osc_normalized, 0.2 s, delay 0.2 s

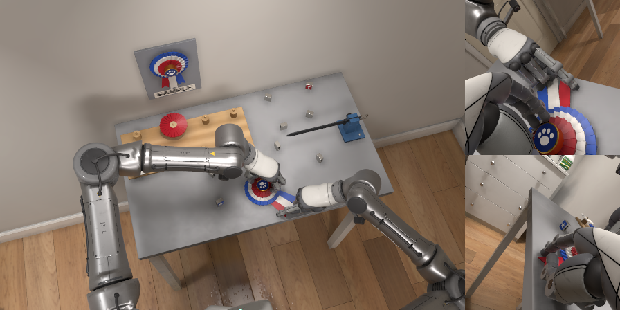R 501 -167 -8, -2 25 -97, -9 96 25, 0, tips 27 86 102, 31 118 131, 6 44 70, -10 40 63. L 561 -46 38, 0 2 -100, 15 99 3, 51, tips 13 -17 134, 26 -84 135, 7 -84 135, -11 -44 70. Base. Camera 55 -11 1328, 42 5 -91, 9 -100 -1

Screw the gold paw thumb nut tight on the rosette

[0.000, 0.000, 0.000, 0.000, 0.000, 0.000, 1.00, 0.000, 0.000, 0.000, 0.000, 0.000, 0.000, 0.000, 0.000, 0.000, 0.000, 0.000, 0.000, -0.010, 0.002, -0.006, 0.005, -0.006, 0.481, 0.02, 0.000, 0.000, 0.000, 0.000, 0.000, 0.000, 0.000, 0.000, 0.000, 0.000, 0.000, 0.000, 0.000, 0.000, 0.000]
